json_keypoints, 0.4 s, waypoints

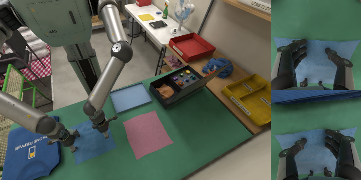R 558 -158 20, -2 0 -100, -100 -5 2, 52, tips 0 -35 145, 23 34 147, 0 34 147, -23 34 147. L 551 34 19, -1 0 -100, 100 4 -1, 52, tips 0 35 145, 23 -34 147, 0 -34 147, -23 -34 147. Base. Camera 863 120 820, -55 21 -81, 36 93 0
{"right": {"points": [560.5, -157.4, 140.5, 594.2, -156.4, 19.9, 522.7, -159.7, 21.1], "thumb": [0.0, -35.5, 144.8], "index": [23.0, 33.5, 146.7], "middle": [0.0, 33.7, 146.8], "ring": [-23.0, 33.7, 146.6]}, "left": {"points": [552.0, 33.4, 138.8, 586.4, 34.8, 18.4, 514.9, 32.2, 19.2], "thumb": [0.0, 35.3, 145.0], "index": [23.0, -34.1, 146.9], "middle": [0.0, -33.9, 146.7], "ring": [-23.0, -33.9, 146.8]}, "base": [0.0, 0.0, 0.000]}

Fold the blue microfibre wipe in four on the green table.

{"right": {"points": [559.8, -157.1, 135.6, 593.7, -156.0, 15.0, 521.6, -159.3, 16.3], "thumb": [0.0, -35.2, 144.8], "index": [23.0, 32.9, 146.7], "middle": [0.0, 33.9, 146.8], "ring": [-23.0, 33.2, 146.5]}, "left": {"points": [551.8, 33.4, 134.6, 586.4, 34.8, 14.2, 514.4, 32.1, 15.0], "thumb": [0.0, 36.0, 145.0], "index": [23.0, -34.3, 146.9], "middle": [0.0, -34.2, 146.7], "ring": [-23.0, -34.2, 146.8]}}
